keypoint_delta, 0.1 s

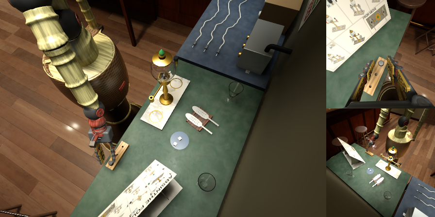R -323 916 199, -1 86 -51, -100 0 3, 42. Base. Camera 1862, -6 89 45, 100 6 0

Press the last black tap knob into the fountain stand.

R499520496494501501506501500
